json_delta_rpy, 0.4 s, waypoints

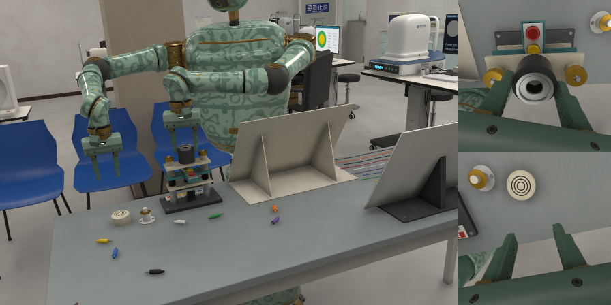R 542 -336 145, 1 0 -100, 51 -86 0, 46. L 441 -113 193, -1 0 -100, 26 -97 0, 53. Base. Camera 1590 268 603, -92 -19 -34, -18 98 -7

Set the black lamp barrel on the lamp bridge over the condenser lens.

{"right": {"position": {"x": 0.6, "y": -0.5, "z": 0.6}, "rotation": {"roll": -0.1, "pitch": -0.1, "yaw": 0.0}}, "left": {"position": {"x": 1.3, "y": -0.1, "z": -0.5}, "rotation": {"roll": -0.4, "pitch": -0.6, "yaw": -54.1}, "grip": 0.39}, "base": {"forward": 0.0, "left": 0.5, "turn_left": -0.1}}
